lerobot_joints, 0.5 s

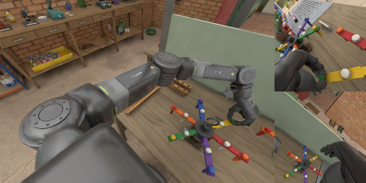R joints 118 53 -61 98 -94 112 -138, 413 -287 511, 0 0 -100, 100 0 0, 96, tips 15 -12 123, 21 106 124, 4 106 125, -13 107 122, -28 104 102. L joints 85 2 -95 48 -58 63 117, 530 -85 109, -1 1 -100, 16 99 1, 9, tips 14 -34 124, 23 -57 124, 6 -60 124, -10 -43 56, -22 -42 50. Torso joints 321. Base. Head 45 48. Camera 55 54 590, 46 47 -75, 71 -71 -2
{"right_j1.pos": 118.1, "right_j2.pos": 53.4, "right_j3.pos": -60.9, "right_j4.pos": 98.1, "right_j5.pos": -93.5, "right_j6.pos": 111.5, "right_j7.pos": -137.6, "right_grip.pos": 100, "right_thumb_x.pos": 15.0, "right_thumb_y.pos": -12.0, "right_thumb_z.pos": 123.1, "right_index_x.pos": 21.1, "right_index_y.pos": 105.6, "right_index_z.pos": 124.2, "right_middle_x.pos": 4.0, "right_middle_y.pos": 106.3, "right_middle_z.pos": 125.3, "right_ring_x.pos": -12.5, "right_ring_y.pos": 106.7, "right_ring_z.pos": 121.6, "right_little_x.pos": -28.1, "right_little_y.pos": 104.4, "right_little_z.pos": 102.2, "left_j1.pos": 85.3, "left_j2.pos": 2.3, "left_j3.pos": -94.7, "left_j4.pos": 48.0, "left_j5.pos": -58.3, "left_j6.pos": 63.1, "left_j7.pos": 116.7, "left_grip.pos": 9, "left_thumb_x.pos": 14.0, "left_thumb_y.pos": -34.1, "left_thumb_z.pos": 124.1, "left_index_x.pos": 23.3, "left_index_y.pos": -56.5, "left_index_z.pos": 124.2, "left_middle_x.pos": 5.7, "left_middle_y.pos": -59.7, "left_middle_z.pos": 124.4, "left_ring_x.pos": -10.0, "left_ring_y.pos": -43.0, "left_ring_z.pos": 55.9, "left_little_x.pos": -22.0, "left_little_y.pos": -42.0, "left_little_z.pos": 50.4, "t1.pos": 320.9, "forward.pos": 0.0, "left.pos": 0.0, "turn_left.pos": 0.0, "pan.pos": 45.0, "tilt.pos": 48.1}

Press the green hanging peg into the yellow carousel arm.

{"right_j1.pos": 118.2, "right_j2.pos": 53.3, "right_j3.pos": -60.8, "right_j4.pos": 98.0, "right_j5.pos": -93.5, "right_j6.pos": 111.6, "right_j7.pos": -137.6, "right_grip.pos": 100, "right_thumb_x.pos": 14.9, "right_thumb_y.pos": -12.0, "right_thumb_z.pos": 123.1, "right_index_x.pos": 21.1, "right_index_y.pos": 105.6, "right_index_z.pos": 124.3, "right_middle_x.pos": 3.9, "right_middle_y.pos": 106.3, "right_middle_z.pos": 125.3, "right_ring_x.pos": -12.6, "right_ring_y.pos": 106.7, "right_ring_z.pos": 121.6, "right_little_x.pos": -28.2, "right_little_y.pos": 104.3, "right_little_z.pos": 102.2, "left_j1.pos": 86.9, "left_j2.pos": 5.5, "left_j3.pos": -95.0, "left_j4.pos": 54.7, "left_j5.pos": -59.6, "left_j6.pos": 60.2, "left_j7.pos": 119.4, "left_grip.pos": 0, "left_thumb_x.pos": 17.0, "left_thumb_y.pos": -56.1, "left_thumb_z.pos": 117.2, "left_index_x.pos": 22.2, "left_index_y.pos": -48.6, "left_index_z.pos": 121.4, "left_middle_x.pos": 5.5, "left_middle_y.pos": -49.8, "left_middle_z.pos": 120.8, "left_ring_x.pos": -10.2, "left_ring_y.pos": -42.4, "left_ring_z.pos": 55.8, "left_little_x.pos": -21.5, "left_little_y.pos": -41.6, "left_little_z.pos": 50.8, "t1.pos": 320.2, "forward.pos": 0.0, "left.pos": -0.1, "turn_left.pos": 0.0, "pan.pos": 44.9, "tilt.pos": 48.0}
